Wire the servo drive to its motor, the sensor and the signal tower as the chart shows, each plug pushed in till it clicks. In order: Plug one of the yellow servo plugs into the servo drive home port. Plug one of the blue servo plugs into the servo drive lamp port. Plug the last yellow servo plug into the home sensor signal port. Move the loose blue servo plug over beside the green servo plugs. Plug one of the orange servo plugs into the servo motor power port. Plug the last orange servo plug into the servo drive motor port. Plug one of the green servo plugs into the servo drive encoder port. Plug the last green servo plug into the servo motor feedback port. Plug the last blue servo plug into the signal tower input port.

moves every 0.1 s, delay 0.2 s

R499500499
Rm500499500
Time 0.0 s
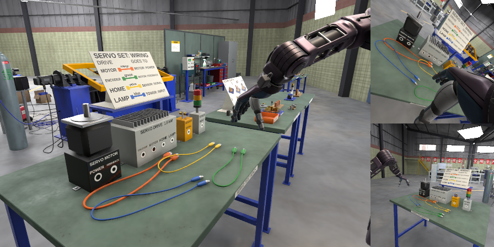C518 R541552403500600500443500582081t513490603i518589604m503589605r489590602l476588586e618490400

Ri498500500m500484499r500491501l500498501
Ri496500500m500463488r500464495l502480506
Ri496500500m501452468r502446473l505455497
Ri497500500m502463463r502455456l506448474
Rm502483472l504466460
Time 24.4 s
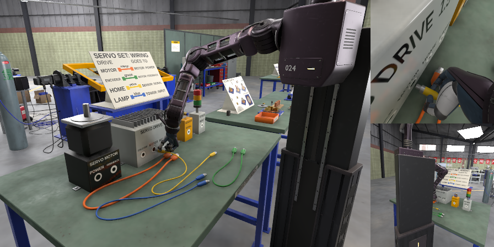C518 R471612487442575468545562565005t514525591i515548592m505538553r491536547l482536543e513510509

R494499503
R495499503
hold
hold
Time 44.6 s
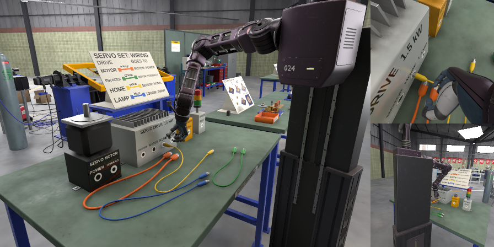C518 R480600491439575474551562560017t514519590i514560592m506537562r492534555l482533550e518498514

R500499499 B561523499
B562524500
B562524500
B560522500
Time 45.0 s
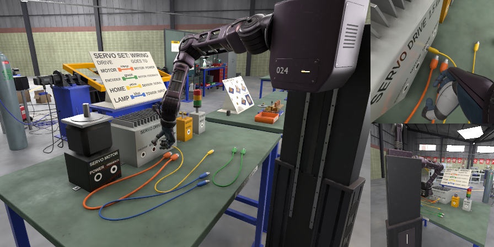C518 R466600470439575474551562560017t514519590i514560592m506537562r492534555l482533550e504498494

B554520499
B548518499
B539515500
B530511500
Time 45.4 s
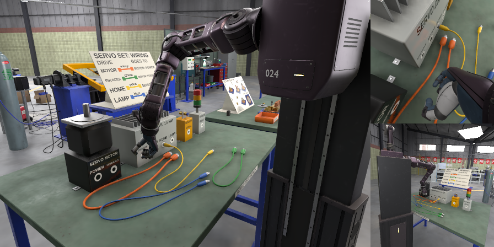C518 R450600448439575475551562560017t514519590i514560592m506537562r492534555l482533550e489498472

B518507500
hold
hold
R504499501500501500500 B500500500
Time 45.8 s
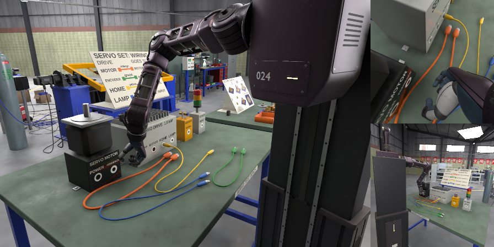C518 R442600436439575475551562560017t514519590i514560592m506537562r492534555l482533550e481498460

R510498498502507499500
R517497495505514497500
R527496494508523495500
R534496496509528493500
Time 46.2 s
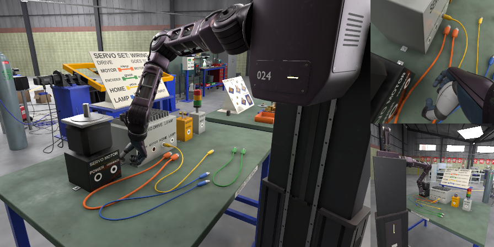C518 R445600437438576479555561557017t514519590i514560592m506537562r492534555l482533550e481498459

R538496497509531492500
R538497498509531491500
R538497497508532490500
R537498498507531489500
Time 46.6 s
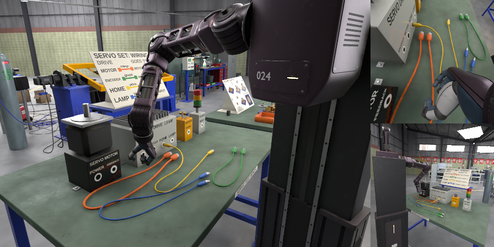C518 R456598436442581506575551542017t514519590i514560592m506537562r492534555l482533550e479500458

R537498499506532489500
R537500500505531488500
R538502501504532487500
R538504502502532487500
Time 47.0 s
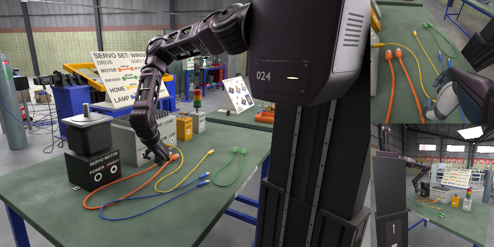C518 R471598437462586534593536511017t514519590i514560592m506537562r492534555l482533550e478502456

R537507502501531487500
R537511503500531487500
R537515503498531487500
R536517504497530488500
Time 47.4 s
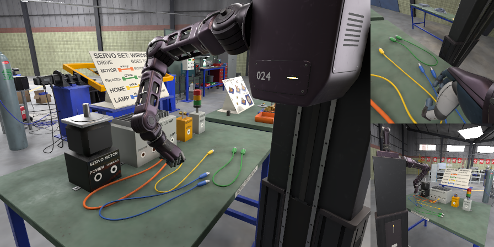C518 R486599438495588547594520472017t514519590i514560592m506537562r492534555l482533550e478503456

R532516503496526490500
R526513502497521492500
R516507501498513495500
hold
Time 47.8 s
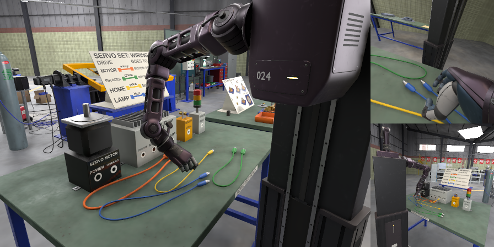C518 R501605439527588539578505437017t514519590i514560592m506537562r492534555l482533550e479506457

R501500499
R500500499
hold
hold
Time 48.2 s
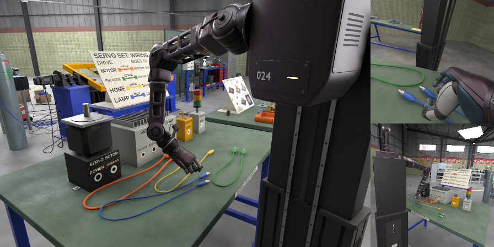C518 R505607439535587534570500428017t514519590i514560592m506537562r492534555l482533550e480508457

R505503504500501500500i500499500
R511508510500502500500
R517512517500504500500t500503500i500497499m500500499r500500499l500500499
R520515520500504500500t500501501i500499500m499500500r500499500
R519517519500504501500t500503500i500497499m500500499
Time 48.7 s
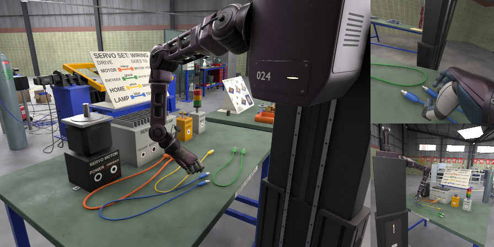C518 R509610442536587533568500427016t514519590i514559592m506537562r492534555l482533550e481509457

R516519516500503501500t501500500i500500501m500500501e502515496
R510519509l500500501
R505518504500501500500t500499500i500501500
R502514500
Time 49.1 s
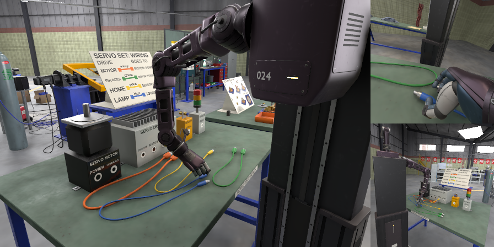C518 R515617449537588531565500424014t514521590i514558592m505537562r492533555l482533550e482515456

R501510499
R500505499
R500502499
hold
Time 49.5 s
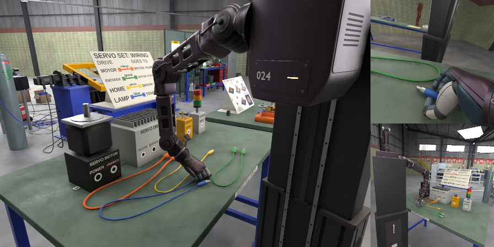C518 R516622449537587531564500423014t514521590i514558591m505537562r492533555l482533550e483519454

hold
hold
hold
hold
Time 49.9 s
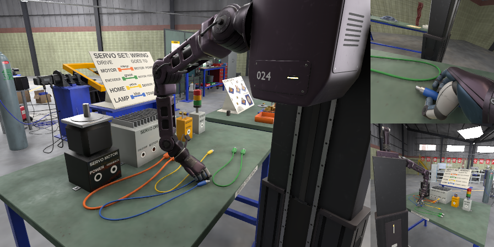C518 R516622449537588531564500423014t514520590i514558591m505537563r492533555l482533550e483519454

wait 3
R500500500
R499500501t500505500i500495500
hold
hold
